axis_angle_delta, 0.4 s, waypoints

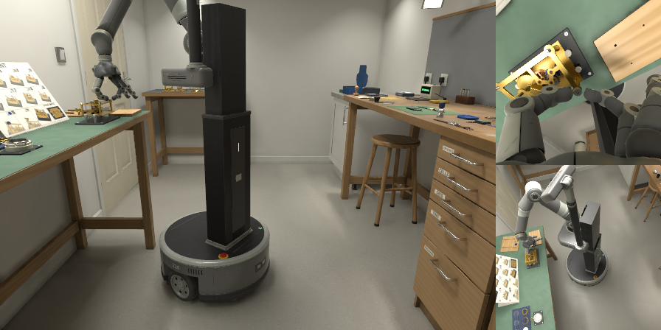R 398 272 973, 0 0 -100, -2 -100 0, 18, tips 0 -22 158, 30 120 161, 0 20 160, -30 121 160. Base. Camera -1026 1202 1130, 53 -79 -30, -83 -56 0

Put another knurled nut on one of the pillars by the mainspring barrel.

position: 0.3 -0.2 1.0; rotation: -0.01 -0.01 1.00 0.5; gripper: 1.9; thumb: 0.0 -0.1 0.0; index: 0.0 0.4 -0.4; middle: 0.0 -0.1 0.0; ring: 0.0 0.3 -0.3
base: 0.0 0.0 0.0
